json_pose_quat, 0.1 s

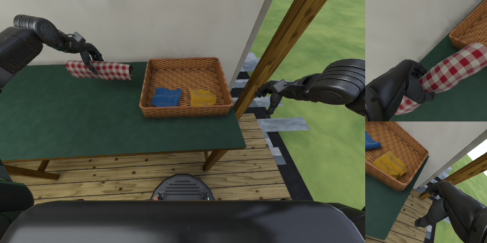R 404 -312 959, -1 0 -100, 100 1 -1, 87, tips 15 -4 125, 21 98 126, 4 98 126, -12 98 122, -28 98 106. L 638 412 966, 2 0 -100, -99 12 -2, 48, tips 17 -11 124, 21 -74 125, 4 -74 125, -13 -73 122, -28 -70 110. Base. Head 0 54. Camera 99 0 1330, 52 0 -85, 0 -100 0
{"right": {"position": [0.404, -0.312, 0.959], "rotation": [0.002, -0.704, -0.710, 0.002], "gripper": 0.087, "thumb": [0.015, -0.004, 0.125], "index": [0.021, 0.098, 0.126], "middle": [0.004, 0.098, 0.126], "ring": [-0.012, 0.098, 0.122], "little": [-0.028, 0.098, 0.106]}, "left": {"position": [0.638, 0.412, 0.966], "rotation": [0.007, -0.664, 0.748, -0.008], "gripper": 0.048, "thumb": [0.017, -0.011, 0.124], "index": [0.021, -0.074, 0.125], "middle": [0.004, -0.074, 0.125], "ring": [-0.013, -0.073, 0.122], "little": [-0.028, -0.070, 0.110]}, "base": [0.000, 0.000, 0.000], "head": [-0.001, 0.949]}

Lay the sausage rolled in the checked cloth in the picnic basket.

{"right": {"position": [0.404, -0.312, 0.960], "gripper": 0.086, "thumb": [0.015, -0.003, 0.125], "little": [-0.027, 0.098, 0.105]}, "left": {"position": [0.650, 0.363, 0.966], "rotation": [0.016, -0.670, 0.742, -0.017], "gripper": 0.033, "thumb": [0.016, -0.038, 0.120], "index": [0.021, -0.061, 0.122], "middle": [0.004, -0.067, 0.123], "ring": [-0.013, -0.069, 0.121], "little": [-0.028, -0.069, 0.110]}}
